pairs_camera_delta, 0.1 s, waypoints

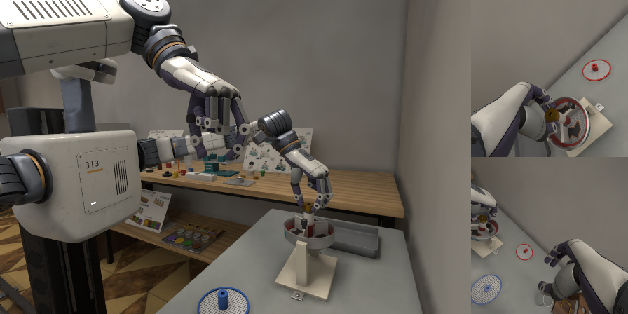R -28 -11 356, 4 99 15, 93 2 -36, 38, tips 15 20 124, 24 73 126, 6 73 125, -9 40 66, -21 39 59. L 181 117 572, 3 99 15, -76 -7 64, 21, tips 13 -28 124, 24 -65 125, 6 -64 125, -10 -41 57, -22 -41 52. Base. Camera 393, -4 -99 -15

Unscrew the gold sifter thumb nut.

R: position x=-1 y=+0 z=+0 grip=+1 thumb thumb_x=+0 thumb_y=-1 thumb_z=+0 index index_x=+0 index_y=+0 index_z=+0 middle middle_x=+0 middle_y=+1 middle_z=+0 ring ring_x=+0 ring_y=+0 ring_z=+0 little little_x=+0 little_y=+0 little_z=+0 | L: position x=+1 y=-1 z=-1 rotation rx=-1.2 ry=-30.6 rz=-4.7 grip=-14 thumb thumb_x=+3 thumb_y=-16 thumb_z=-5 index index_x=-1 index_y=+8 index_z=-3 middle middle_x=+0 middle_y=+8 middle_z=-3 ring ring_x=+0 ring_y=+0 ring_z=+0 little little_x=+0 little_y=+0 little_z=+0 | base forward=+0 left=+0 turn_left=+0.0
